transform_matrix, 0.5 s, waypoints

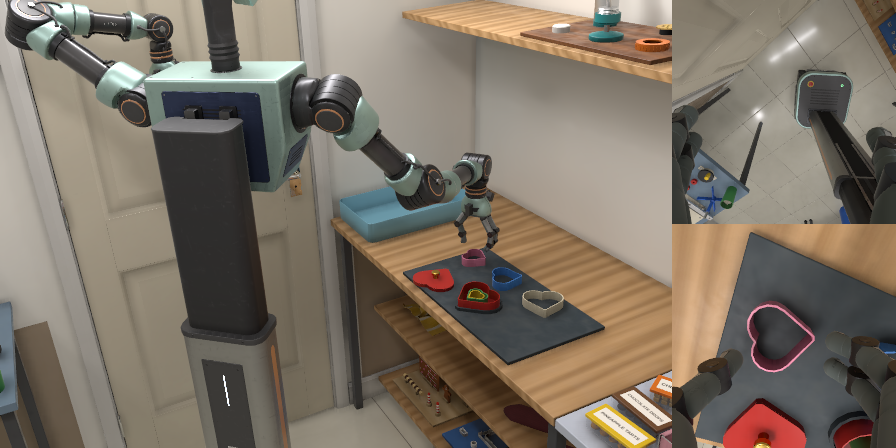R 521 -475 899, 1 -1 -100, -39 -92 1, 64, tips 0 -41 146, 12 40 147, -12 40 147. L 314 326 1324, 0 0 -100, 0 -100 0, 126, tips 0 75 145, 12 -74 147, -12 -74 147. Base. Camera -1311 -732 1852, 85 32 -43, 31 -95 -8
right matrix: 0.922 -0.387 0.006 0.521 -0.387 -0.922 -0.012 -0.475 0.010 0.009 -1.000 0.899; gripper: 0.064; thumb: 0.000 -0.041 0.146; index: 0.012 0.040 0.147; middle: -0.012 0.040 0.147
left matrix: 1.000 0.000 -0.002 0.314 0.000 -1.000 0.000 0.326 -0.002 0.000 -1.000 1.324; gripper: 0.126; thumb: 0.000 0.075 0.145; index: 0.012 -0.074 0.147; middle: -0.012 -0.074 0.147
base: 0.000 0.000 0.000

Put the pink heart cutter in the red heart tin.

right matrix: 0.925 -0.379 0.005 0.521 -0.379 -0.925 -0.012 -0.473 0.009 0.009 -1.000 0.861; gripper: 0.068; thumb: 0.000 -0.043 0.146; index: 0.012 0.042 0.147; middle: -0.012 0.041 0.147
left matrix: 1.000 0.000 -0.003 0.315 0.000 -1.000 0.000 0.326 -0.003 0.000 -1.000 1.324
